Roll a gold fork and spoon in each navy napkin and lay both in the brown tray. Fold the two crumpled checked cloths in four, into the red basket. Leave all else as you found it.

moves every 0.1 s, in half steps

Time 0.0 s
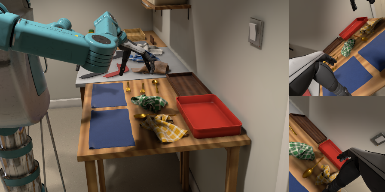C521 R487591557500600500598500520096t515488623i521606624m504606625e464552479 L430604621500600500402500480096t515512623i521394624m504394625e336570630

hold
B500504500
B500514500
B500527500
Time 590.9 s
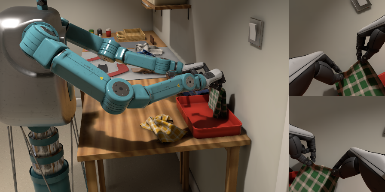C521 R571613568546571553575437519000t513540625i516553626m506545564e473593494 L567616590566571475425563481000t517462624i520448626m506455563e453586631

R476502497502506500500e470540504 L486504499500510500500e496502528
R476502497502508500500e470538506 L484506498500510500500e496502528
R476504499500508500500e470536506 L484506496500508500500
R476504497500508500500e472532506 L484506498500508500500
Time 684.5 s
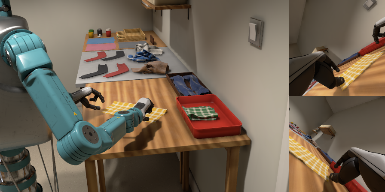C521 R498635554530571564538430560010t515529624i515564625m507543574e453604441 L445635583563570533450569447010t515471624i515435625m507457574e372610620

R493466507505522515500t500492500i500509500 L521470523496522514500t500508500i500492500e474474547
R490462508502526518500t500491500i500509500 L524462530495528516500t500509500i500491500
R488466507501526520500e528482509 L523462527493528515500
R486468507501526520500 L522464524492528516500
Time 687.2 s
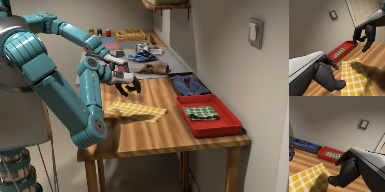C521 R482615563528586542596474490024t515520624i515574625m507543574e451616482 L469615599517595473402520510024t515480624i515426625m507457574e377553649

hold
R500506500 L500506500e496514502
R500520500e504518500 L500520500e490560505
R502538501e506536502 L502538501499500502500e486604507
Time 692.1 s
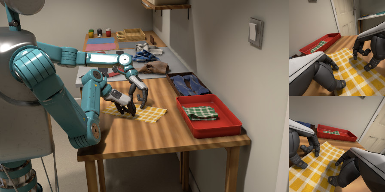C521 R475644577518591536589500454024t515520624i515574625m507543574e442630504 L485643597481591464411500546024t515480624i515426625m507457574e403592629

R500506500 L500504500
R500506500 L500502500
R500506500 L500502500
L500504500
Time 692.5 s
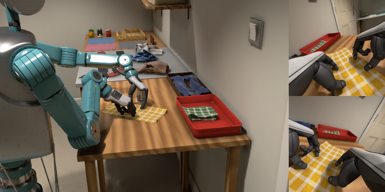C521 R475644577519591536589500454024t515520624i515574625m507543574e442630504 L485644597481591464411500546024t515480624i515426625m507457574e403593629

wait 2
Rt500503500i500498500 Lt500497500i500503500
R503506499t500506500i500496500 L503502499t500494500i500505500
L504502498
R506506499i500495500 L504504498i500505500
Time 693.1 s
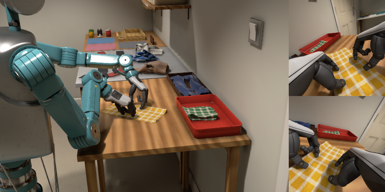C521 R475644576519591536589500454020t515523625i515571625m507543574e442630504 L485644597481591464411500547018t516477624i515430626m507457574e403593628

Rt500505500i500495500 L503504499t500496500i500505500
R504504498t500505500 L503504499t500496500i500505500
R504504498i500495500 L506504499t499495500i500505500
R504506498t499505500i500495500 L506506499t499495500i500506500
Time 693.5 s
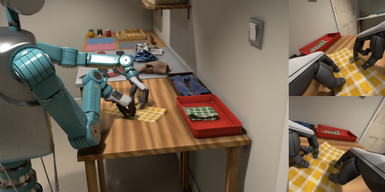C521 R476644576519591536589500454013t516527625i516567625m507543574e442630504 L486644596481591464411500547013t516474625i516435626m507457574e404593627

R504506498t499505500i500495500 Lt499495500i500506500
R504506498t499505500i500495500 L503504499t498494500i500506500
R506506499t499506500i500495500 L504506498t499494500i501507500
Rt499506499i500495500 L504506498t499493500i501507500
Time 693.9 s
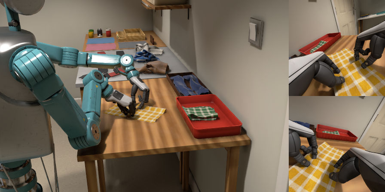C521 R477644576519591536589500454007t516531625i516561626m507543574e442630503 L486644596481591464411500547006t516470625i516442626m507457574e405592627

R504506498t498507499i500494500 L504504498t499492499i501507499
R504504498t499507499i501494500 Lt499491499i501507499
R503504499t499505500i501494500 L504506498t499491499i501508498
R503506499t500505500i501494500 Lt499494499i501505499
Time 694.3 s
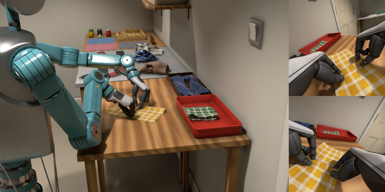C521 R477644575519591536589500454000t516536625i516556626m507543574e443630503 L487644596481591464411500546000t517464625i517448626m507457574e406592626

R506506499t500506500i501493499 L504504498t499492498i501507498m500500498
R506506499t500507499i501492498 Lt499487496i502511496m500500497
R506506499t500509499 L504506498
Rt500508498 L503506499m500500497
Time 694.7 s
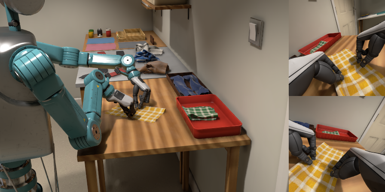C521 R478644575518591536589501454000t516537626i517553626m507543574e443630503 L488644595481591464411500546000t517463625i517448626m507456572e406592625

R504506498498500499500t500512496i501491497m500500498 Lm500500497
R503504499t501515495i502488496m500500497 Li501511496m500500497
R503504499m500500497 Lm500500497
Rm500500497 Lm500500497
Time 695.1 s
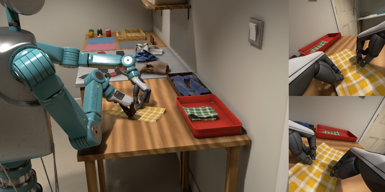C521 R478644575519591536589500454000t516537626i517552626m507543571e443630503 L488644595481591464411500546000t517463625i517448626m507456568e406592625

R503506499m500500497 Lm500500497
Rt500515495i501488496m500500497 Lm500500497
Rm500500497 Lm500500497
Rm500500497
Rm500500497 Lm500499498
Rt501517494i503487495m500500497 Lt499486495i502513495
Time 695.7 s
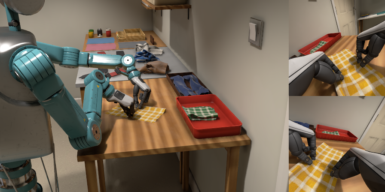C521 R478644575519591536589500454000t515537626i517552626m507544566e443630503 L488644595481591464411500546000t517463625i517448626m507456563e406592625

Rt501521493i503483493 Lt500482493i503517493
Rt501521492i503482492m500501498 Li503518493
hold
hold
Rm500501499 Lt499481493
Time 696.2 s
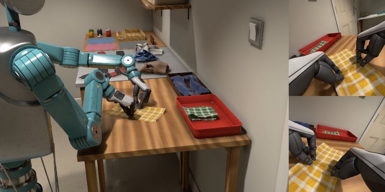C521 R478644575519591536589500454000t515538625i517553626m507545563e443630503 L488644595481591464411500546000t518463625i519449626m507455563e406592625

Li501518492
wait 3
R501496498 L500496500
R501488498 L500488500
R500480500t502518494i503483494 L500480500t499483494i501516493
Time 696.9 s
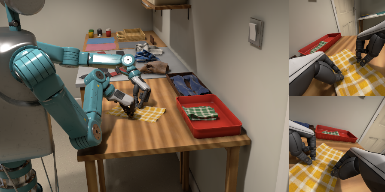C521 R478643575519591536589500454000t515538625i516553626m507545563e443630503 L488643595481591464411500547000t517463625i518449626m507455563e406592626

R500478500t501513496i502488496 L498478499t499488497i501511496
R500478500t501511497i502490497 L500478500501498498500t498490497i498509496
R500478500e491498513 L501480503i494508497
R499478502m500500501e480500516 L499480502500500500500
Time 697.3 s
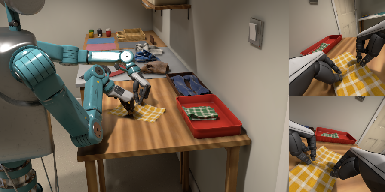C521 R478638575519591536589500454000t515538626i517552626m507545563e443629505 L488639595482592464411500546000t512462625i517448626m507455563e405590628

R499480502e477502516 L500478500
R500480500e477502516 L501478498m500500501
R501480498e477500516 L500480500
R500478500e479498517 L499480502
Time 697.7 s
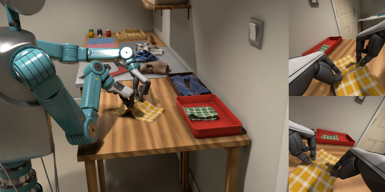C521 R478634575518592536589500454000t515538626i518552626m507545563e438630509 L488634595482591464411500546000t512462625i517449626m507455563e405588629

R500480500e482498517 L500480500
R500490500e489500510 L500488500
hold
hold
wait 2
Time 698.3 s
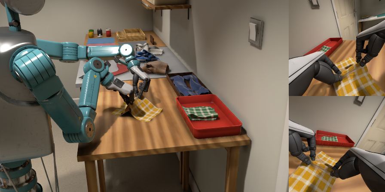C521 R478631575519591536589500454000t515538626i518552626m507545564e436630511 L488631595482591464411500546000t512462625i517449626m507455564e405587630

R500492500498498499500 L500492500498498499500
R503484499498496496500e498496506 L502484501499496497500
R503478499498496496500e497496508 L502480501498496496500
R502480501498496496500e497496508 L502478501498496496500
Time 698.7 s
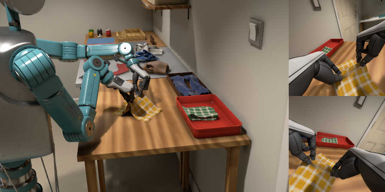C521 R479628575520592535590498456000t515538626i518552626m507545564e436629512 L488629595484591463410502544000t512462625i517449626m507455564e404586631

R502480501498496496500e499498509 L501480503498494496500
R502480501500494496500e500498507 L501480503498494496500
R503480499500494496500e501498506 L502480501498496496500
R503478499498496496500e500496507 L502478501499496497500
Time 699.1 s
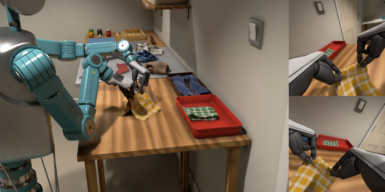C521 R479624575521591535591495459000t515538626i518552626m507545564e436629513 L488624596488591461409505541000t512462625i517449626m507455564e402586633

R503478499498496496500e499494509 L501480503499496497500
R504480500498496496500e500496507 L501480503498496496500
R504482500498496496500e501496506 L502480501498496496500
R502480501499496497500e501496506 L502480501498496496500
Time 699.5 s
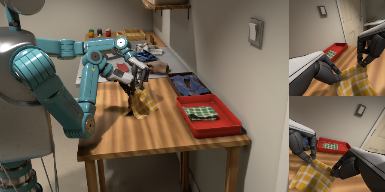C521 R480620575522591534592492462000t515538626i518552626m507545564e436627515 L489620596491591460408508538000t512462625i517449626m507455564e401584635

R503480499499496497500e500496507 L502480501498496496500
R506480499498496496500e502496508 L502480501498496496500
R506480499498496496500e502496508 L503480499499496497500
R504480500499498497500e502496508 L502480501499496497500
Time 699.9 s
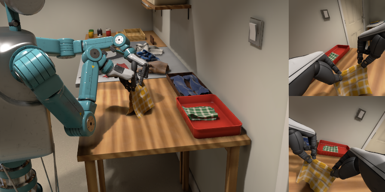C521 R481615575524591534593489465000t515538626i518552626m507545564e436626517 L489615596495591458407511535000t512462625i517449626m507455564e400583636

R503480499499498497500e502494508 L502480501499498497500
R503480499498498496500e503494507 L503480502498498496500
R506482499499496494500e503496507 L503480499498498496500
R506482499e502496508 L502480501499496497500
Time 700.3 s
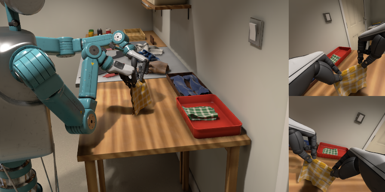C521 R482611575526591534593486467000t515538626i518552626m507545564e437625519 L490611596498590457407514533000t512462625i517449626m507455564e399582637

R506480499499498497500e502494508 L503480499499496497500
R506478499498498496500e503492509 L503480499498498496500
R506480499498496496500e505494508 L502480501498498496500
R504482500499496497500e503494507 L502482501499498497500
